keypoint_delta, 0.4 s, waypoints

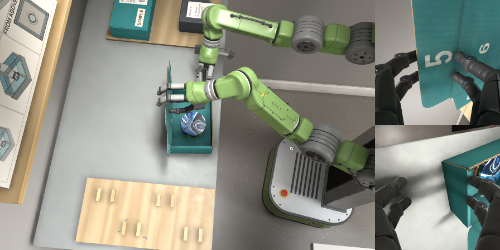R 62 1228 631, -11 88 -46, -19 -47 -86, 90, tips 18 -53 147, 18 54 146, -18 54 146, -18 -53 147. L -68 1035 452, -85 52 1, 52 85 -1, 50, tips 18 33 147, 18 -33 147, -18 -33 146, -18 33 147. Base. Camera 1287, 0 94 34, 100 0 0

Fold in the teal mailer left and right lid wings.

R501507498500494494505513517t500500500i500489502m500487501r500500500 L529558498438413501495384500t500500500i500500500m500500500r500500500 B500500500
